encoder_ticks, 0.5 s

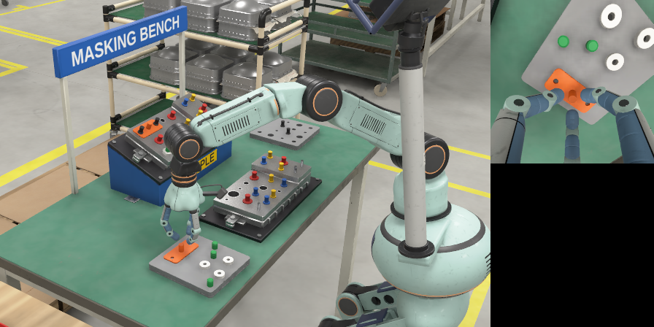R joints -54 47 54 -9 74 -40, 372 520 70, -1 -1 -100, -11 99 0, 26, tips 0 -21 147, 18 11 147, -18 11 147. Torso joints 169. Base. Camera -379 1573 949, 43 -77 -46, -86 -51 4
1434,2580,2659,1944,2886,1590,26,0,-21,147,18,11,147,-18,11,147,169,0,0,2048

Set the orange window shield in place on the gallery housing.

1442,2614,2642,1944,2869,1584,14,0,-14,147,13,7,147,-14,9,147,169,0,0,2048
